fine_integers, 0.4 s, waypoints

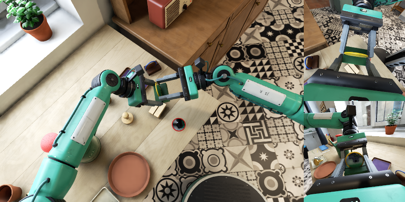R 521 425 196, -21 96 -18, 98 22 1, 59. L 517 440 160, 17 -72 -68, -98 -22 -1, 69. Camera 234 383 816, 36 11 -93, 9 -99 -8
52116,42457,19585,-11596,-14501,-9756,5854,51743,43953,16043,19493,-15612,8593,6903

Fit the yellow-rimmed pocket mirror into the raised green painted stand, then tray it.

52186,42252,18946,-11591,-14503,-9758,4001,51740,43957,16067,19486,-15613,8601,4990
